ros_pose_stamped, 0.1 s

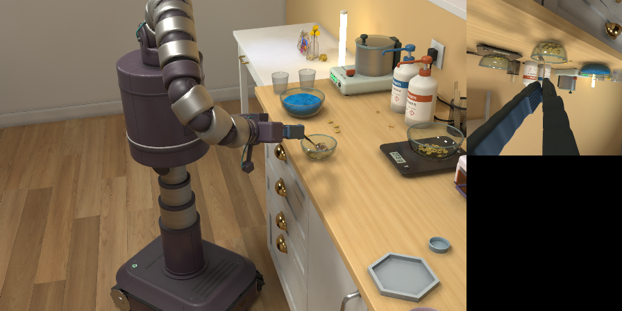R 593 -116 119, 23 91 -35, -95 14 -27, 3. Camera 1255 -1300 831, -52 69 -50, 82 57 -5
pose: {position: {x: 0.5931, y: -0.1157, z: 0.1193}, orientation: {x: -0.594, y: 0.569, z: 0.278, w: 0.496}}
gripper: {position: 0.0034}

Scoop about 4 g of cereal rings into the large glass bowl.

pose: {position: {x: 0.5866, y: -0.1129, z: 0.1079}, orientation: {x: -0.474, y: 0.633, z: 0.329, w: 0.516}}
gripper: {position: 0.0000}
